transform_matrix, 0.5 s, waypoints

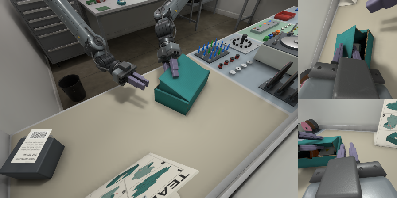R 275 -175 127, 93 35 -14, 36 -93 9, 16. L 291 -45 117, 74 -35 -57, -66 -25 -71, 29. Camera 634 -366 496, -57 33 -75, 55 83 -5
right matrix: 0.103 0.362 0.926 0.275 0.132 -0.928 0.348 -0.175 0.986 0.086 -0.143 0.127; gripper: 0.016
left matrix: -0.107 -0.662 0.742 0.291 -0.902 -0.250 -0.353 -0.045 0.419 -0.707 -0.570 0.117; gripper: 0.029

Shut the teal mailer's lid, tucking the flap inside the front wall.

right matrix: 0.169 0.247 0.954 0.239 0.423 -0.893 0.156 -0.251 0.890 0.377 -0.255 0.142; gripper: 0.030
left matrix: 0.121 -0.896 0.426 0.283 -0.818 -0.334 -0.469 -0.050 0.563 -0.292 -0.774 0.126; gripper: 0.059
